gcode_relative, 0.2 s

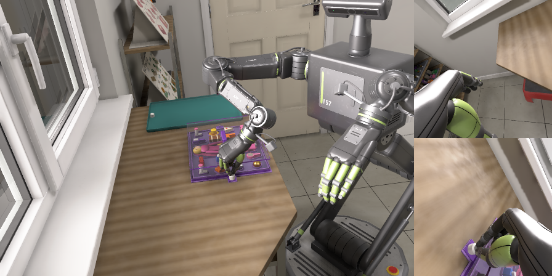R 440 -149 36, -5 -24 -97, 96 -26 1, 0, tips 12 41 124, 16 52 126, 7 44 71, -10 40 62, -21 39 56. L 453 289 241, 0 0 -100, -100 0 0, 96, tips 15 12 123, 21 -106 124, 4 -106 125, -13 -107 122, -28 -104 102. Base. Camera 1033 702 762, -45 -75 -49, -82 56 -11

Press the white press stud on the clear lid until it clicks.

T1 G91 G1 X-1.0 Y0.2 Z-6.9
T1 M100 (middle) 0.0 0.0 -1.1
T1 M100 (ring) 0.2 1.0 -0.3
T1 M100 (little) 0.3 0.5 -1.6
T2 G91 G1 X-0.8 Y-0.1 Z0.4
